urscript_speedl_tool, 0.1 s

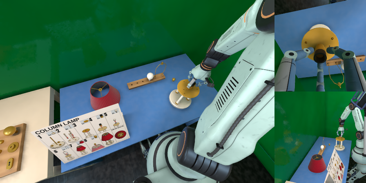R 342 561 371, -1 100 -1, -94 0 33, 41, tips 0 -29 146, 25 14 146, -25 15 146. Base. Head -18 61. Camera 793, 0 87 49, 100 0 0

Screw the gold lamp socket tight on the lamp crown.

speedl(in_tool([0.000, 0.000, 0.000, -0.02, 0.01, -0.04]), a=5)
rq_move(180)
set_thumb([0.000, 0.000, 0.000])
set_index([0.000, 0.000, 0.000])
set_middle([0.000, 0.000, 0.000])
set_base([0.000, 0.000, 0.00])
set_head([0.00, 0.00])
